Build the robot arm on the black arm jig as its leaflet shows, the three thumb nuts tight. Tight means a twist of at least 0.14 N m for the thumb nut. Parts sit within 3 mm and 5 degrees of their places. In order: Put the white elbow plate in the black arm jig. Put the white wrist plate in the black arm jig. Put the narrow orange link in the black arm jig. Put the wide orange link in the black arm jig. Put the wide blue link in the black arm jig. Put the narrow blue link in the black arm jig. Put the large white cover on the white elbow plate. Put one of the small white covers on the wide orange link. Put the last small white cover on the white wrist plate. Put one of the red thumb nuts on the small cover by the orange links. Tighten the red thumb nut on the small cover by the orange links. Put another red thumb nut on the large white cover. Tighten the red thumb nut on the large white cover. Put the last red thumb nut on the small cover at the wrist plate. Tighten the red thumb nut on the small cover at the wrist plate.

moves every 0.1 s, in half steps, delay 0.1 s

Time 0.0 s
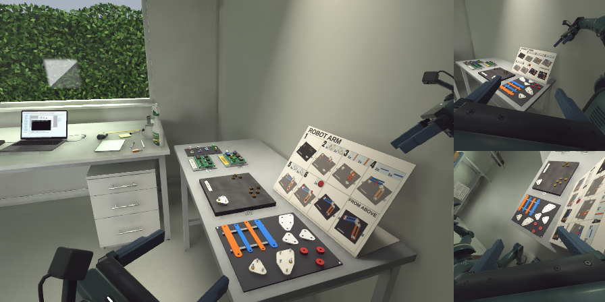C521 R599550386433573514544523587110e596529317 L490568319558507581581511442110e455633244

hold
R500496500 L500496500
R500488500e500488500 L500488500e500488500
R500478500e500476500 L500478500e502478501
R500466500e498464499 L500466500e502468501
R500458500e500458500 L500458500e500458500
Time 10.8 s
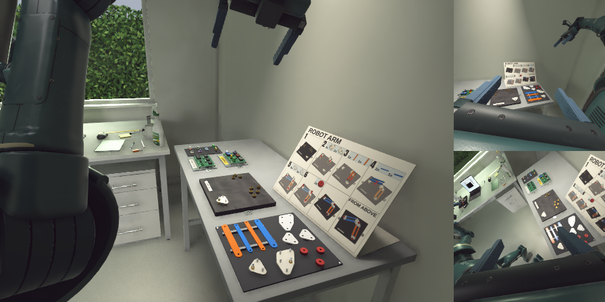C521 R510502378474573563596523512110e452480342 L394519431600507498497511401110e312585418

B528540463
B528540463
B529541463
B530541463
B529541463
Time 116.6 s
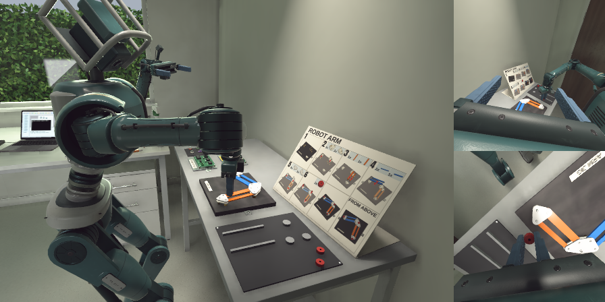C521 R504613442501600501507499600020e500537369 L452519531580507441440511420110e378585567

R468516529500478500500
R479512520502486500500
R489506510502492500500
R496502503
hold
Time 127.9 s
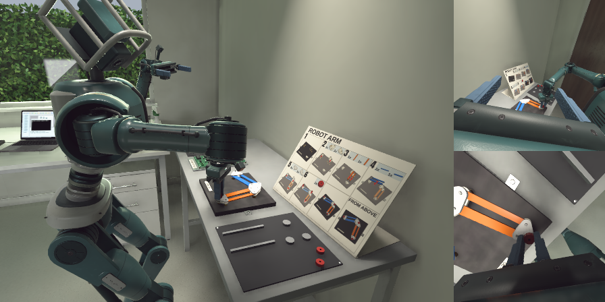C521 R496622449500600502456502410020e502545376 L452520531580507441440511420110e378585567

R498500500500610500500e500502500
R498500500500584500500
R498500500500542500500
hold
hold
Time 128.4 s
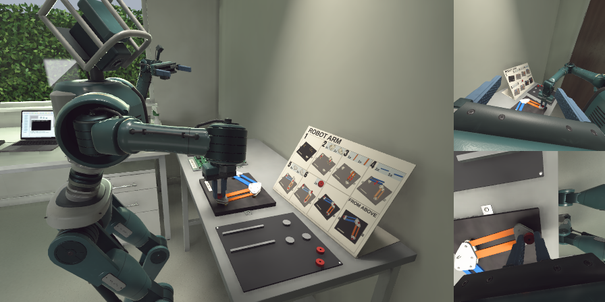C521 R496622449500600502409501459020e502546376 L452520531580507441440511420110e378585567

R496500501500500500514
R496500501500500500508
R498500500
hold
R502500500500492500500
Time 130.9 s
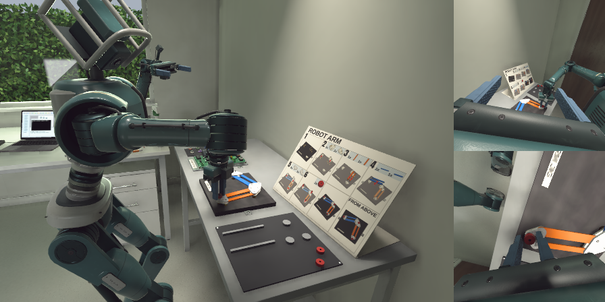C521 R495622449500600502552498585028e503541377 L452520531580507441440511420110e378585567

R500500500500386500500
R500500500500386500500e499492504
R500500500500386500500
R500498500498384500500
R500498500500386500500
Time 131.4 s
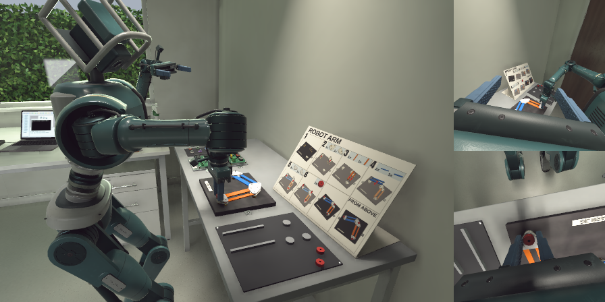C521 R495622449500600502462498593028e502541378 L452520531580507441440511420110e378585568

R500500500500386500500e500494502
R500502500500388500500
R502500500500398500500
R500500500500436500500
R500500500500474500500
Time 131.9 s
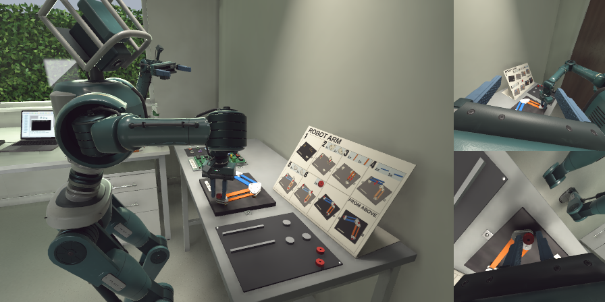C521 R495622449500600502401499512028e503540378 L452520531580507441440511420110e378585567

R500500500
R500500500500500500472
hold
hold
hold
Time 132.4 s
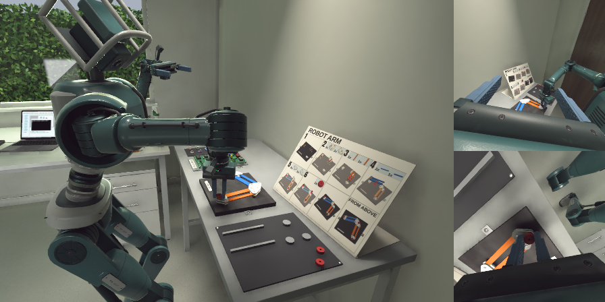C521 R496622449500600502400500507020e502540378 L452520531580507441440511420110e378585567

R498500500500508500500
R498500500500546500500
R498500500500586500500e500498502
R498500500500608500500
R498500500500614500500
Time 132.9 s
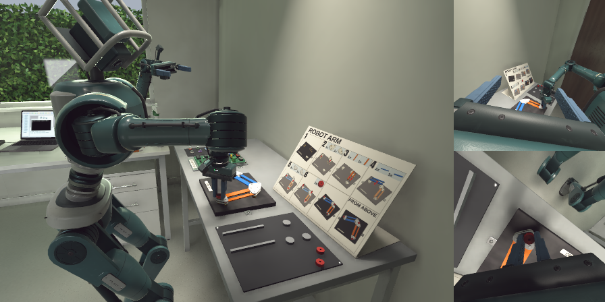C521 R496622449500600502411499546020e503540378 L452519531580507441440511420110e378585567

R496500501500616502500
R496500501500616502500e500502500
R496500501500616500500
R496500501500616500500
R496500501502616500500
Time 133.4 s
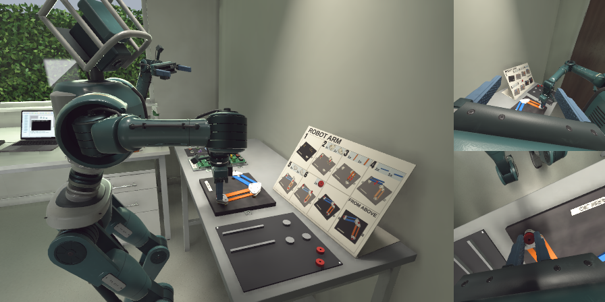C521 R496622449500600501484499599020e503541378 L452520531580507441440511420110e378585567

R496500501502616500500e500500500
R496500501500616502500
R496500501500616502500
R496500501502618500500
R496500501502616500500e499504496
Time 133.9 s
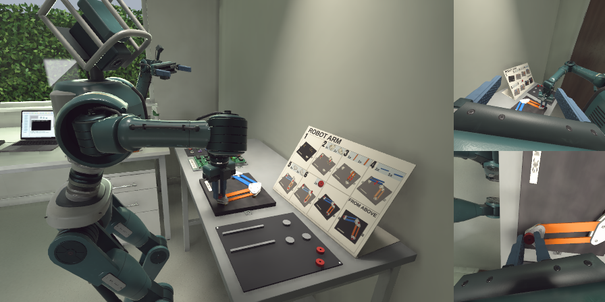C521 R496622449500600501583499555020e503542377 L452520531580507441440511420110e378585567

R496500501500616500500
R496500501500616500500
R496500501502616500500e500500498
R496500501502616500500
R498500500500616500500
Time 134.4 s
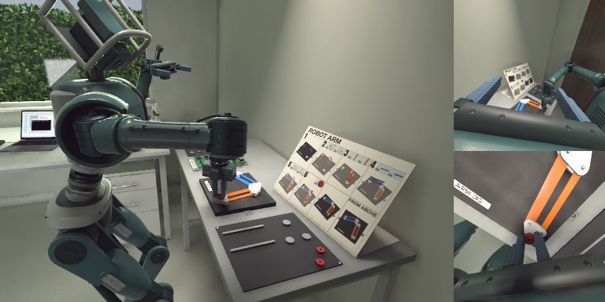C521 R496622449500600502590501455020e503543377 L452519531580507441440511420110e378585567

R498500500500616500500
R498500500500616500500e500504500
R498500500500614500500
R498500500500616500500
R498500500500616500500e500506498
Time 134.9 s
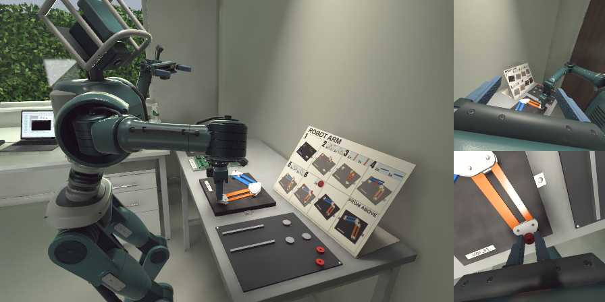C521 R496622449500600502506502400020e503544376 L452520531580507441440511420110e378585567

R498500500500614500500
R498500500500614500500
R498500500500612500500e500500502
R498500500500602500500
R496500501500564500500
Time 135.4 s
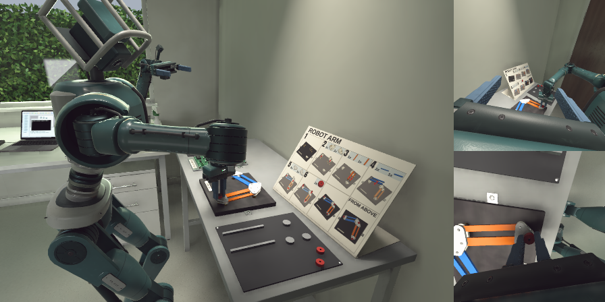C521 R496622449500600502418501443020e502546376 L452519531580507441440511420110e378585567

R496500501500524500500
hold
hold
R496500501500500500514
R496500501500500500508
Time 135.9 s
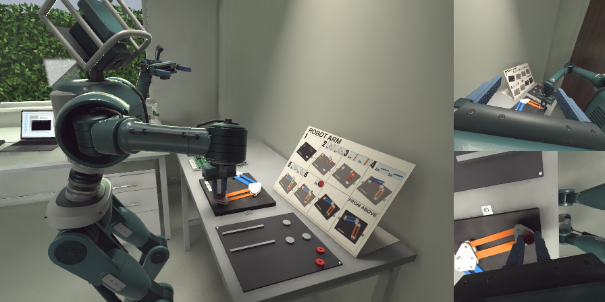C521 R496622449500600502408501460020e502546376 L452520531580507441440511420110e378585567

hold
hold
R502500500500492500500
R502500500500454500500
R502500500500414500500
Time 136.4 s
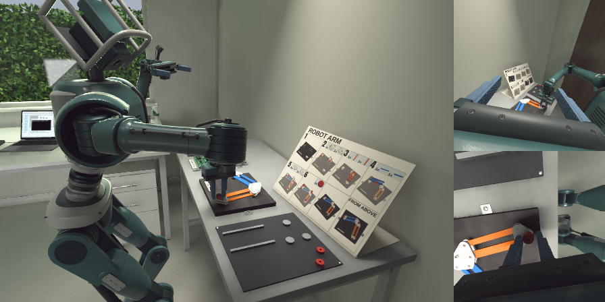C521 R495622449500600502411501455028e502546376 L452520531580507441440511420110e378585567

R500500500498392500500
R500500500498388500500e501488506
R500500500500386500500
R500500500500384500500
R500500500500384500500
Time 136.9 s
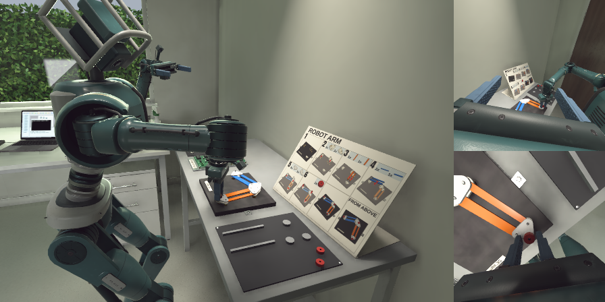C521 R495622449500600502488502401028e503545376 L452520531580507441440511420110e378585567

R500500500500386500500
R500500500500386500500e500492500
R500500500500386500500
R500500500500384500500
R500500500500384500500
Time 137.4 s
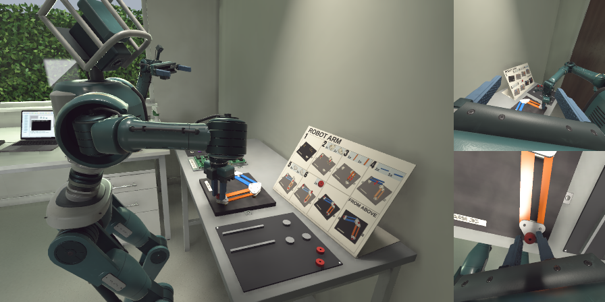C521 R495622449500600502572501431028e503544377 L452519531580507441440511420110e378585567

R500500500500384500500e500490502
R500500500500386500500
R500498500500386500500
R500500500498386500500
R500500500500384500500
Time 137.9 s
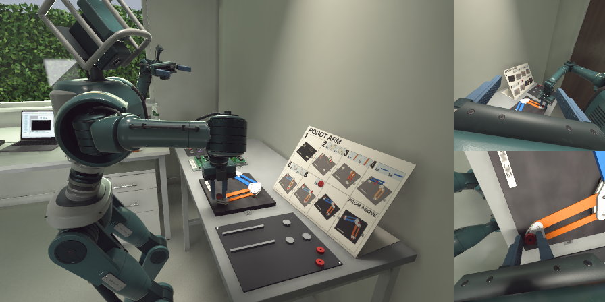C521 R495622449500600502596500528028e503542377 L452520531580507441440511420110e378585567

R500500500500384500500
R500500500500384500500e500492500
R500500500500386500500
R500500500500386500500
R500500500498386500500
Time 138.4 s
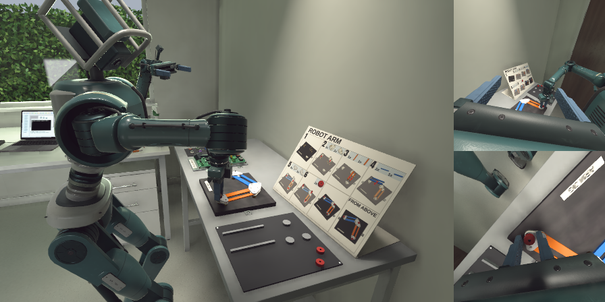C521 R495622449500600502513498599028e503541377 L452520531580507441440511420110e378585567

R500500500498384500500e500492502
R500500500500384500500
R500500500500386500500
R500500500500386500500
R500500500500388500500e500494502
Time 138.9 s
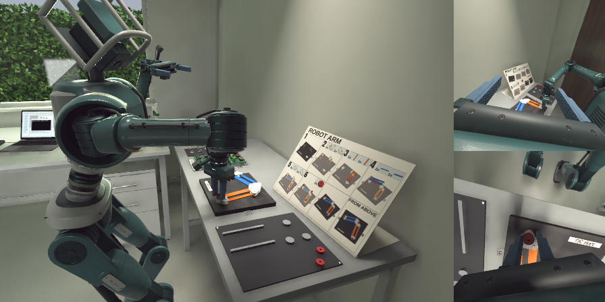C521 R495622449500600502421499562028e503541378 L452519531580507441440511420110e378585567

R500500500500398500500
R502500500500436500500
R500500500500476500500
hold
R500500500500500500472
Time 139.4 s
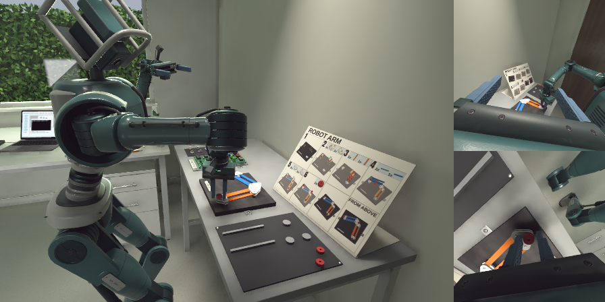C521 R495622449500600502400500507028e503540378 L452520531580507441440511420110e378585567

hold
hold
hold
R498500500500508500500
R498500500500544500500
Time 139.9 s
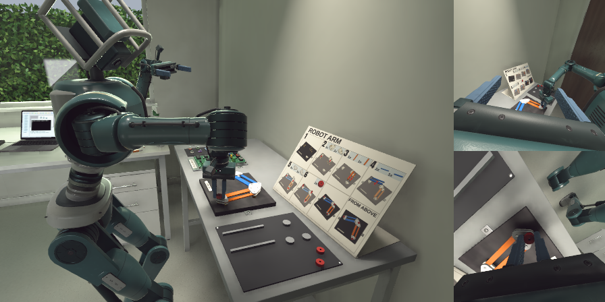C521 R496622449500600502400500508020e503540378 L452520531580507441440511420110e378585567

R498500500500584500500
R498500500500608500500e500500500
R498500500500616500500
R498500500500616500500
R496500501500616500500e500502502
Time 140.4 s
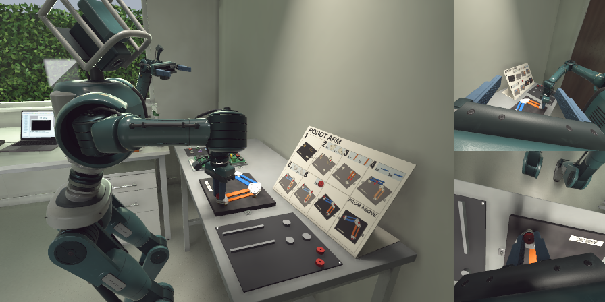C521 R496622449500600501437499578020e503540378 L452520531580507441440511420110e378585567

R496500501500616500500
R496500501502614500500
R496500501502616500500e500502500
R496500501500616502500
R496500501500616502500
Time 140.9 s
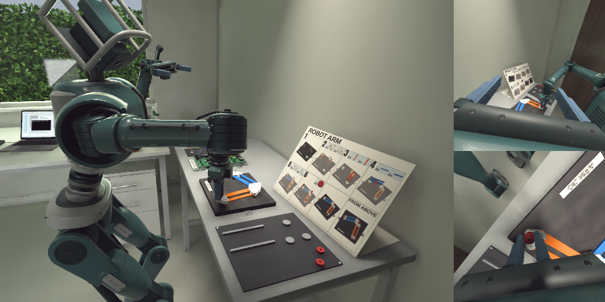C521 R496622449500600501536499593020e503541377 L452519531580507441440511420110e378585567

R496500501502616500500
R496500501502616500500e500502498
R496500501502614500500
R496500501500616500500
R496500501502616500500e500504498
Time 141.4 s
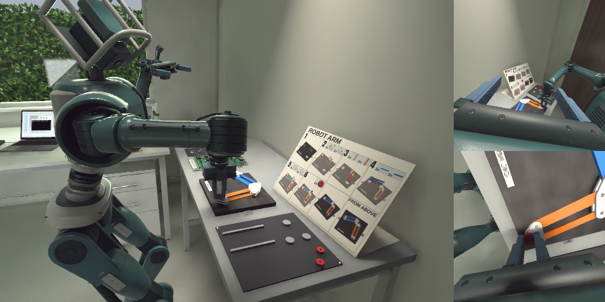C521 R496622449500600501599499517020e503542377 L452520531580507441440511420110e378585567

R496500501502616500500
R496500501500616500500
R496500501500616500500e500506500
R498500500500614500500
R498500500500616500500
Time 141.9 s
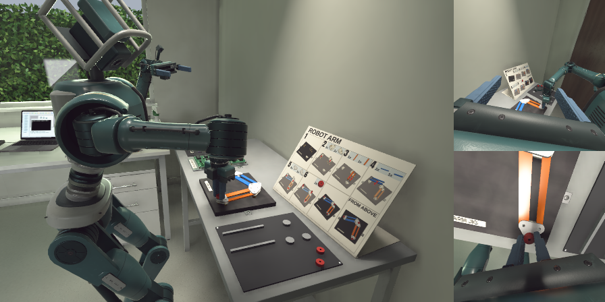C521 R496622449500600501564501423020e503544377 L452520531580507441440511420110e378585567

R498500500500616500500e500500500
R498500500500616500500
R498500500500616500500
R498500500500616500500
R498500500500614500500
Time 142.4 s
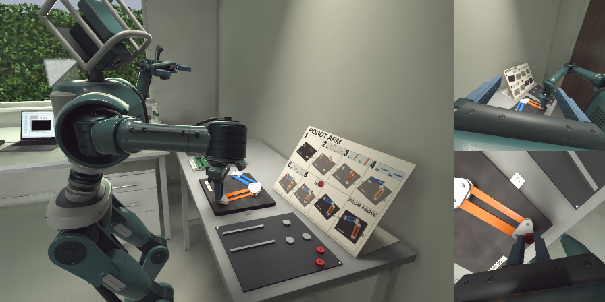C521 R496622449500600502465502406020e502545376 L452520531580507441440511420110e378585567

R498500500500612500500e500504500
R498500500500604500500
R498500500500564500500
hold
R498500500500504502500
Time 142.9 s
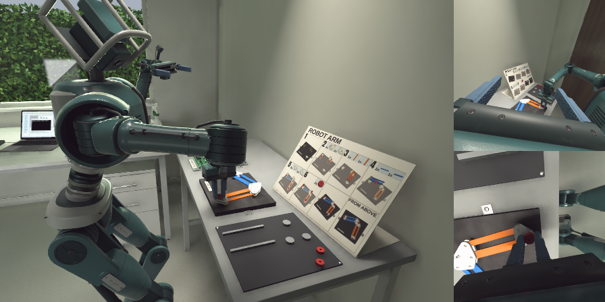C521 R496622449501600502409501459020e502547376 L452520531580507441440511420110e378585567

hold
hold
R496500501500498500514
R496500501498498500508
R500500500
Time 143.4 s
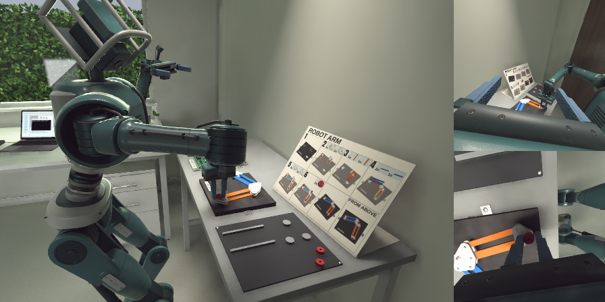C521 R495622449500600502409501460029e502547376 L452520531580507441440511420110e378585567

hold
hold
hold
R500500500502500500504
hold
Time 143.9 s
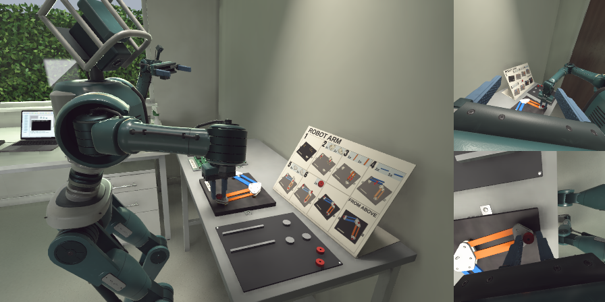C521 R495622449500600501409501459028e503547376 L452520531580507441440511420110e378585567

R500500500500492500500
R500500500498454500500
R500500500500414500500e500492502
R500500500500392500500
R500500500500386500500
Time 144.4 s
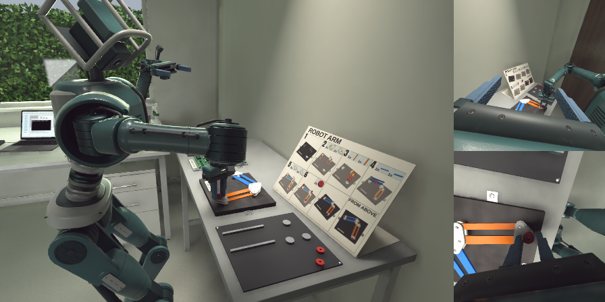C521 R495622449500600502426501433028e503546376 L452519531580507441440511420110e378585567

R500502500500384500500
R500500500500386500500e500488500
R500500500500386500500
R500498500498384500500
R500500500498384500500
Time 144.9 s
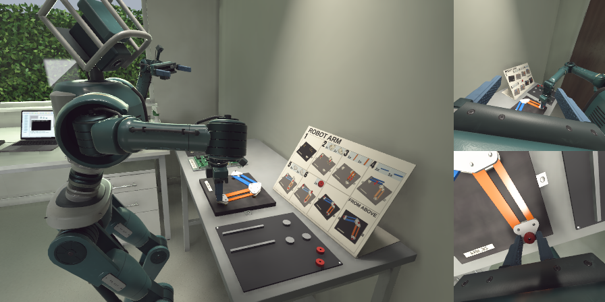C521 R495622449500600502520502402028e503544376 L452520531580507441440511420110e378585567

R500500500500386500500
R500500500500386500500e500492500
R500500500500384500500
R500500500500384500500
R500500500500384500500
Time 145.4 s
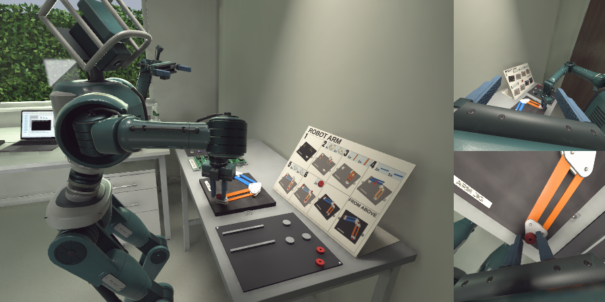C521 R495622449500600501598500478028e503543377 L452520531580507441440511420110e378585567

R500500500500386500500e500494500
R500500500500386500500
R500500500500386500500
R500500500498386500500e501492504
R500500500498386500500
